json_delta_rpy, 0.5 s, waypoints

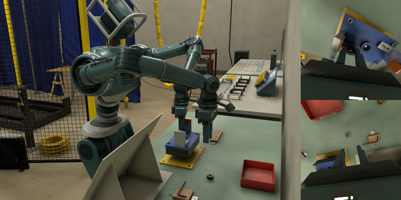R 533 -172 1008, 1 0 -100, 0 -100 0, 37. L 357 40 939, -1 0 -100, 21 -98 0, 26. Base. Camera 755 -1127 1434, -41 87 -27, 91 42 -3

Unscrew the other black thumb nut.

{"right": {"position": {"x": -0.4, "y": 0.1, "z": -0.4}, "rotation": {"roll": 0.0, "pitch": 0.2, "yaw": 0.2}}, "left": {"position": {"x": 1.0, "y": -0.1, "z": 0.0}, "rotation": {"roll": 0.3, "pitch": -0.4, "yaw": 48.2}, "grip": 0.00}, "base": {"forward": -0.3, "left": -0.1, "turn_left": 0.0}}
